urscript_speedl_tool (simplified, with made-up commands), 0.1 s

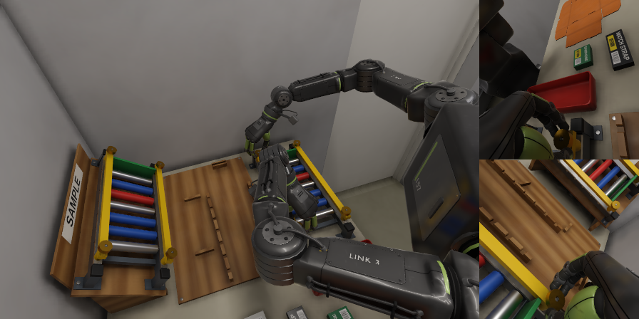R 28 688 744, 1 100 1, -88 1 -47, 21, tips 15 29 124, 24 65 125, 6 65 125, -10 40 65, -22 40 59. L 125 689 424, 0 100 0, -73 0 68, 20, tips 15 -29 124, 24 -64 125, 6 -64 125, -10 -43 56, -22 -41 51. Base. Camera 782, -5 70 72, 100 6 0

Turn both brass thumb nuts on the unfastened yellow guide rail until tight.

right: speedl(in_tool([-0.007, -0.002, 0.001, 0.05, -0.04, 1.30]), a=5)
right: rq_move(241)
right: set_thumb([-0.007, -0.024, 0.008])
right: set_index([0.000, 0.000, 0.000])
right: set_middle([0.000, 0.000, 0.000])
right: set_ring([0.000, 0.000, 0.000])
right: set_little([0.001, 0.000, -0.014])
left: speedl(in_tool([0.000, 0.000, 0.000, 0.00, 0.00, 0.00]), a=5)
left: rq_move(243)
left: set_thumb([0.000, 0.000, 0.000])
left: set_index([0.000, 0.000, 0.000])
left: set_middle([0.000, 0.000, 0.000])
left: set_ring([0.000, 0.000, 0.000])
left: set_little([0.000, 0.000, 0.000])
set_base([0.000, 0.000, 0.00])
